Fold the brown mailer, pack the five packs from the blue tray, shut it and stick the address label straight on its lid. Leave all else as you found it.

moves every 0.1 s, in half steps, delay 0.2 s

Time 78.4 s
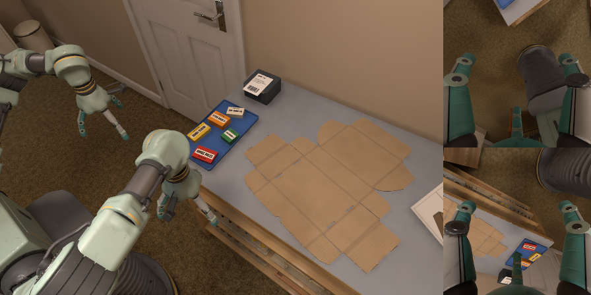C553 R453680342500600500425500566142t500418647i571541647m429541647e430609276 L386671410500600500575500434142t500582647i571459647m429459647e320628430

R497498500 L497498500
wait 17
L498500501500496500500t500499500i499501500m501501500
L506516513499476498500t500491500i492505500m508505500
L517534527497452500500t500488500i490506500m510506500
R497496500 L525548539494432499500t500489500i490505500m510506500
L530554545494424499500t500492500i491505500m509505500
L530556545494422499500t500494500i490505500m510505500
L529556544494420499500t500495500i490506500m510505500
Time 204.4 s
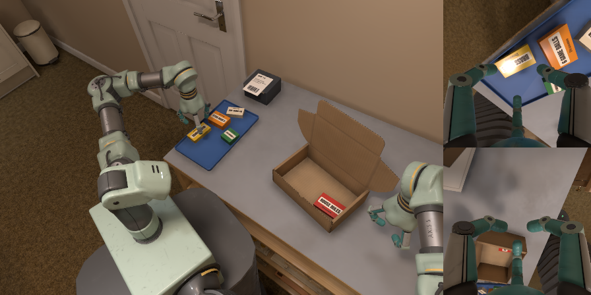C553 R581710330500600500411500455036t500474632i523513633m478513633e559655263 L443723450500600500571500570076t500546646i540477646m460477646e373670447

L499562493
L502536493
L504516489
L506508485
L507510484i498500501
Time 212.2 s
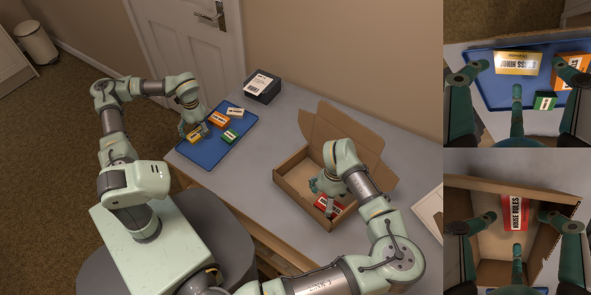C553 R550733364500600500404500473078t500453646i541523647m459523647e560670294 L444731446500600500526500596083t500570647i554469648m487492647e373674447

R500528497 Li503498499
R497512497
hold
hold
hold
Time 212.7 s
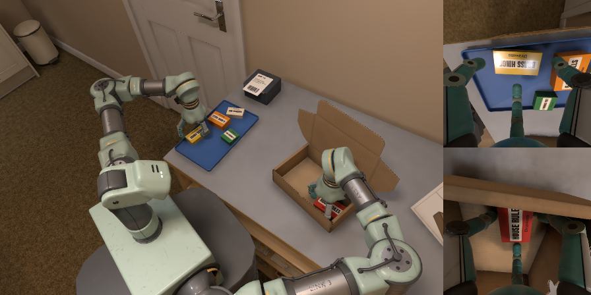C553 R550739364500600500404500473078t500453646i541523647m459523647e560674295 L444731446500600500527500596086t500570647i558467647m487492647e373674447

hold
hold
R502498496 L499496496
R503498495
hold
L500496497
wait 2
Rt500505498i496498498m505498497 L499508496
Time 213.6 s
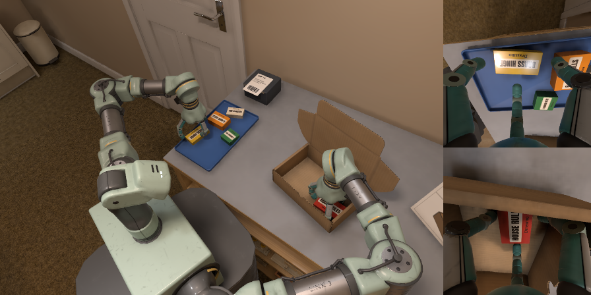C553 R550739364500600500404500473078t500453646i541523647m459523647e560674294 L444731446500600500527500596086t500570647i558467647m487492647e373674447

L499520496
Rt500505498i496498498m504498497 L498528494
Rt500506494i495497494m505497494 L497530497
Rt500503500i496498500m503498500 L497526497
R497498497500502500500t500506500i492496499m508495499 L499522498
R498498501500506500500t500509501i488493500m511493500 L500518497
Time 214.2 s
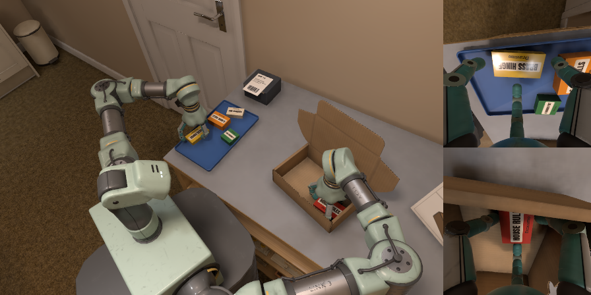C553 R551739364500600500404500473065t500460642i535520642m465520642e560674294 L443735446500600500527500596086t500570646i558467647m487492647e373675447

R499498506500512500500t500510499i488492498m512493498 L500516497
R501498510500514500500t500510497i489492496m511493496
R500496513500516500500
R500496513500516500500
R499496511500516500500m509495497
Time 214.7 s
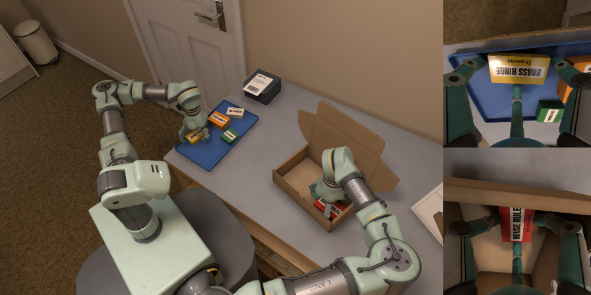C553 R550739365500600500402500479060t500461644i533520644m468519643e559674296 L444739446500600500527500596086t500570646i558467647m487492647e373676447

R499496508500512500500i490492497
Lm500500499
hold
hold
hold
